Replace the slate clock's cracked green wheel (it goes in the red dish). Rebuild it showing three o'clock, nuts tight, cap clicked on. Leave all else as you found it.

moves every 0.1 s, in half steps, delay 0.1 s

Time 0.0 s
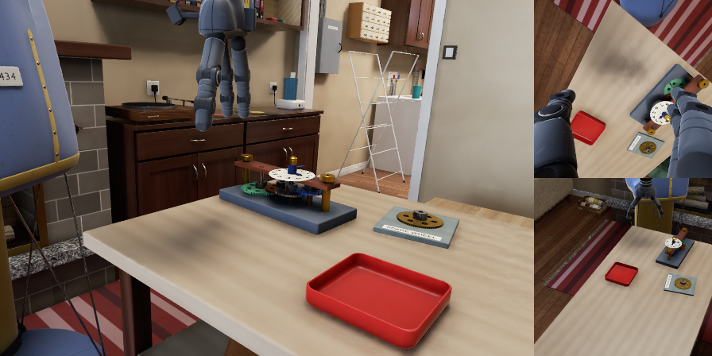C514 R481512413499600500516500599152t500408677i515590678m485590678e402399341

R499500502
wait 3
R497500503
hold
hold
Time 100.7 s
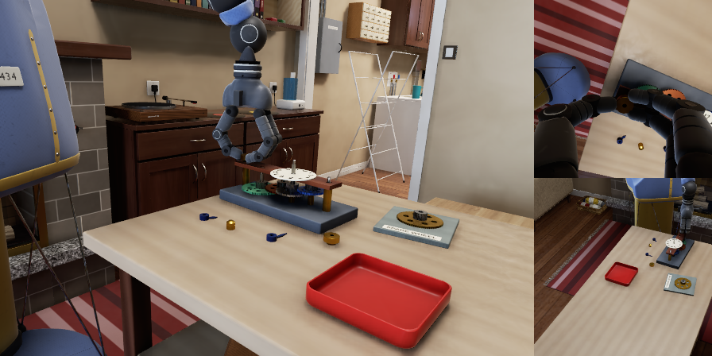C514 R488544471500600500592500460015t500480659i515517660m485518660e428383412

R500504506500542500500t500496499i500504499m500504499e537552431
R501504504500574500500t500495500i500507500m500505500e542568417
R501504503500594500500t500498500i500505500m500504499
R499502504499598502500
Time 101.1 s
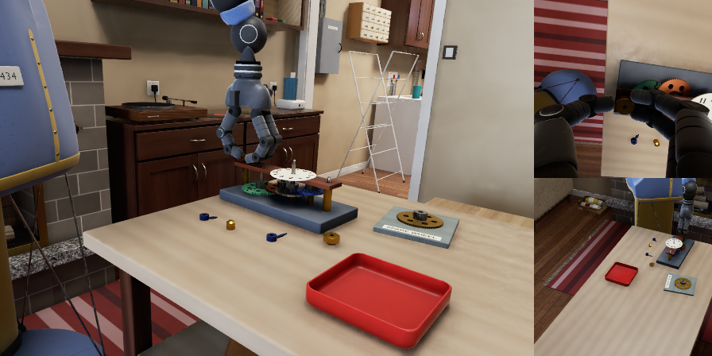C514 R489544472500600501574500432024t500475658i515521660m485523660e435393398

R498500506500596500500m500501500
R499500504500596500500
R502500501500596500500m500499500e512526477
R502504501500596500500
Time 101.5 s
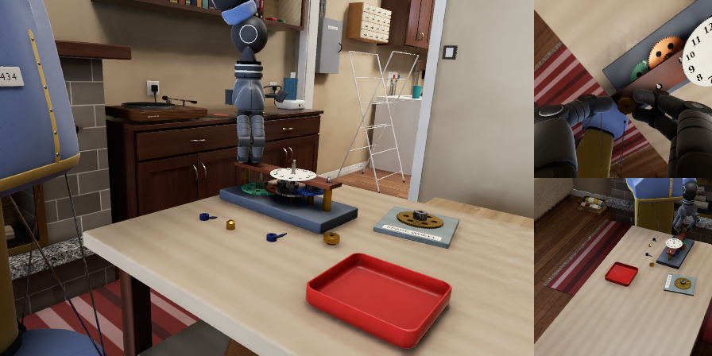C514 R489544472500600500508500400027t500475658i515524660m485525660e439401390

R499502502500596500500e511524481
R499502502500596500500
R500500500500596500500e510524482
R499500502500596500500
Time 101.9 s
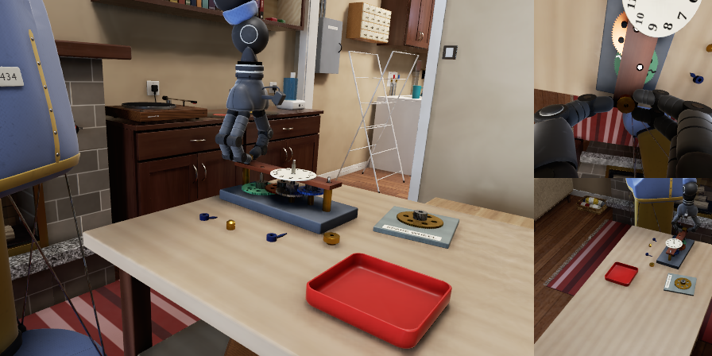C514 R489544472500600500438500422027t500475658i515524660m485524660e442407386

R500500500500596500500e510524482
R500502500500596500500
R497502501500596500500e509526482
R497502501500596500500
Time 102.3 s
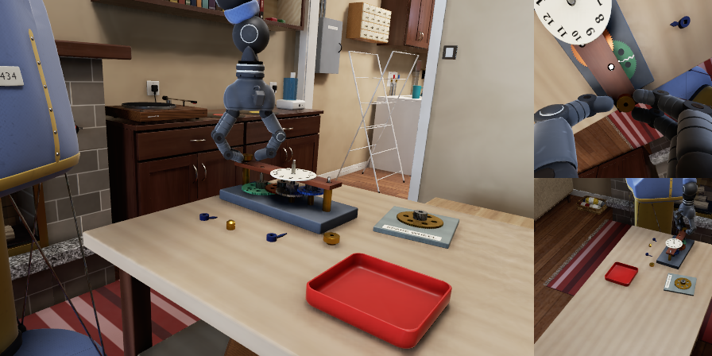C514 R490544471500600500401500485027t500475658i515524660m485524660e445413382

R498502499500596500500e508522484
R498502499500592500500
R497500501500588500500e500506494
R497502501500586500500e499502497
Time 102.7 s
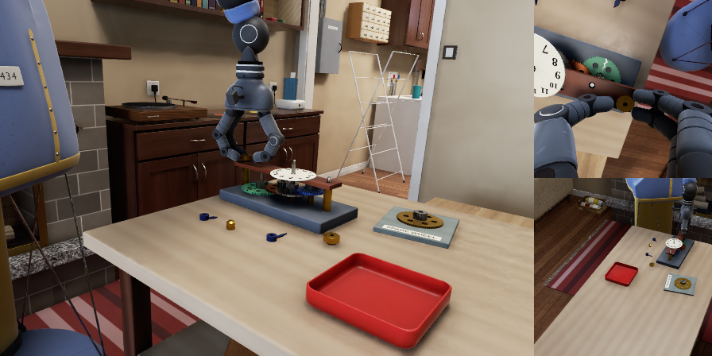C514 R490544471500600500412500548027t500475658i515524660m485524660e447419379

R497500503500590500500
R496502501502594501500e505522485
R497502501502594501500
R497500501500592500500e506520489
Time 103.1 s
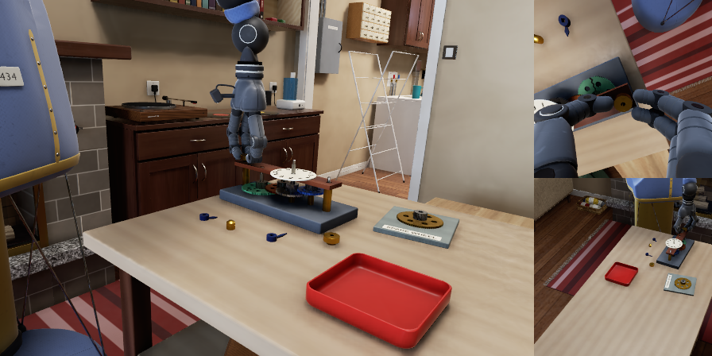C514 R489544471500600500472500596027t500475658i515524660m485524660e448422377

R497500503500592500500
R497500503500592500500e506520489
R497502503500592500500
R497502503500592500500e505518491
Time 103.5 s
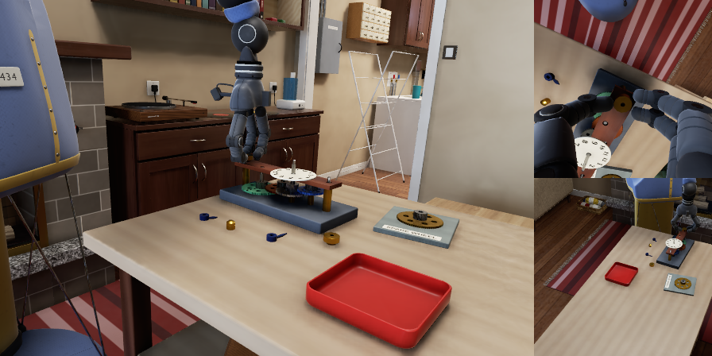C514 R489544471500600500542500591027t500475658i515524660m485524660e449427375

R497502503502592501500
R497502503500590500500e505518491
R497502503500572500500
R498500506500536500500
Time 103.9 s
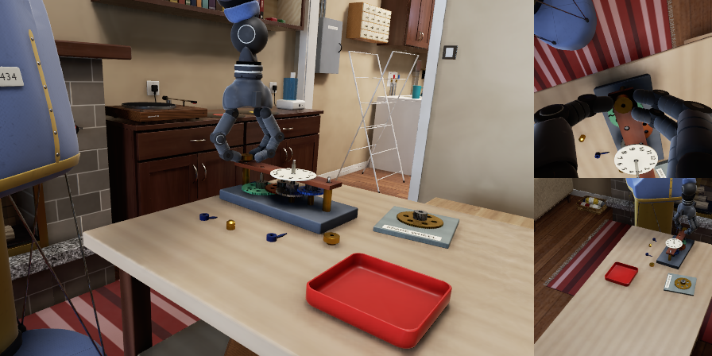C514 R489544471500600500591500542027t500474659i515524660m485524660e451432373

R497502501500510500500
hold
hold
R499500502t500505500i500495500m500495500
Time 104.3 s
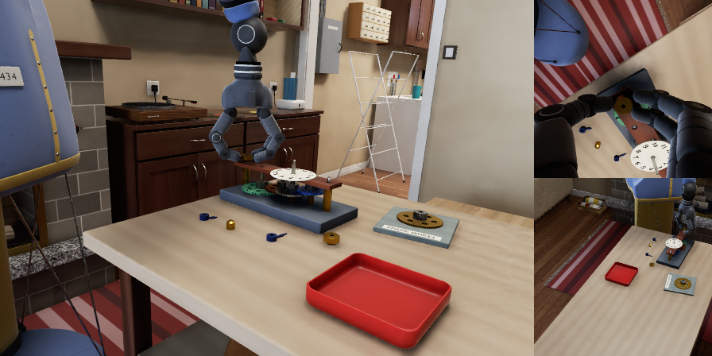C514 R489544471500600500597500526027t500474659i515524660m485524660e451433373

hold
Rt500501500i500495500m500495500
Rt500498500i500495500m500495500
Ri500495500m500495500
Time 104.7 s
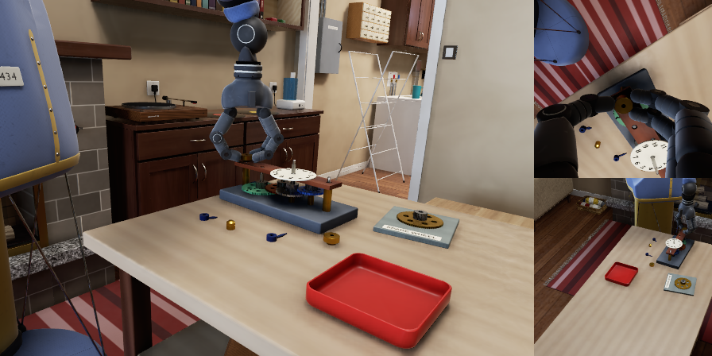C514 R489544471500600500596500526020t500477659i515519660m485520660e451433373

Ri500495500m500495500
Rt500501500i500499500m500499500
Rt500504498i500499499m500498499
Rt500507497i500498498m500496498
Rt500509496i500495497m500494497
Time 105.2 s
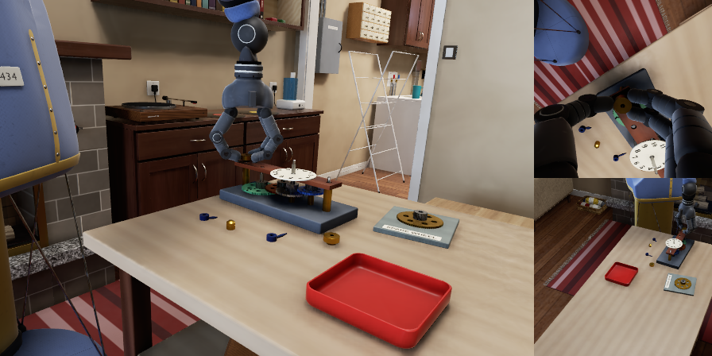C514 R489544471500600500596500526018t500476659i515516660m485517661e451433373

R497502503500490500500t500507497e494480506
R499500502500470500500t500508497i500494498m500493497e484452516
R499500502500446500500e484454516
R499500502500424500500
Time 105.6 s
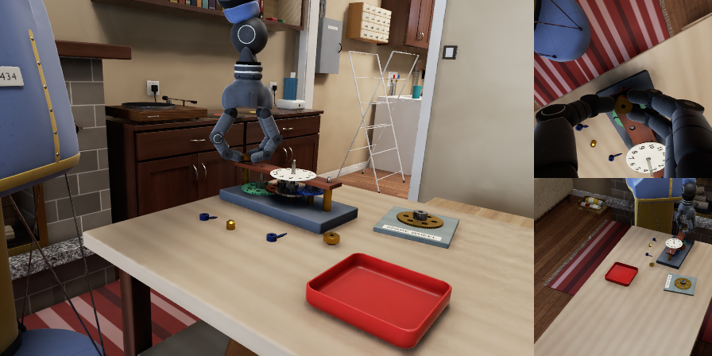C514 R489544471500600500593500537015t500478658i515515659m485516660e450428374

R500500500500412500500e489476507
R502500501498408499500
R502500501498406499500e492474512
R502500501500410500500
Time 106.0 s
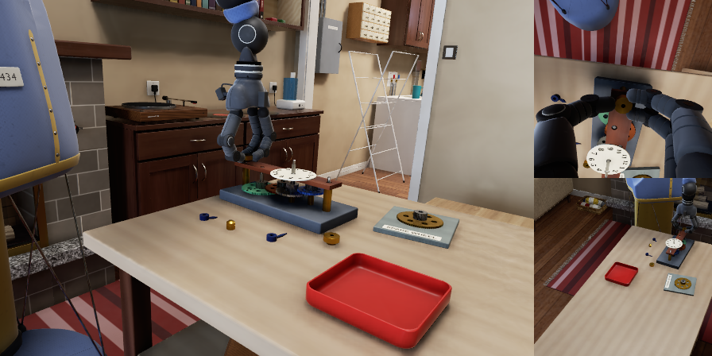C514 R489544471500600500552500585015t500478658i515514660m485516660e448422377

R504500501500414500500
R504500501500412500500
R503500503500408500500
R505500504500404500500
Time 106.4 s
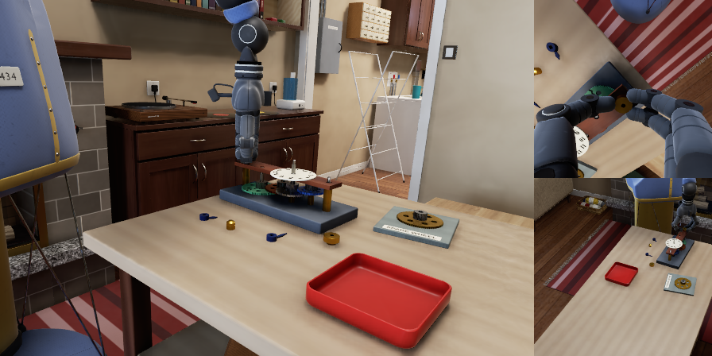C514 R489544471499600500486500599015t500478658i515515660m485516660e446418379

R505500504499404497500
R504500506499404497500e488472515
R504500506500404500500
R504500506500404500500e490472518
